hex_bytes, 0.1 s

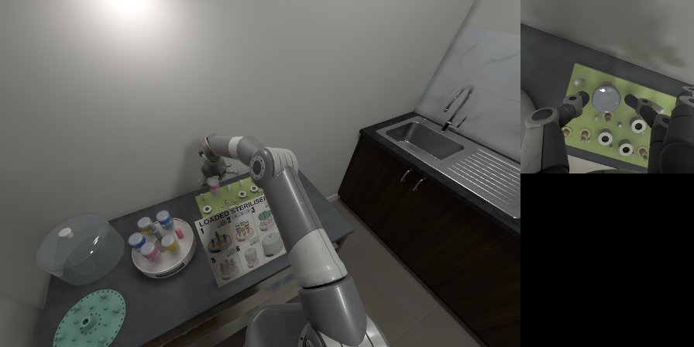R -239 782 734, -17 97 19, 73 0 68, 62, tips 0 -44 176, 30 122 159, 0 41 178, -30 124 157. Base. Camera 906, 0 70 71, 100 0 0

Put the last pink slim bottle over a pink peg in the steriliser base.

7EE7FC83A80080080095C800800800800800800800800800800800800800800800
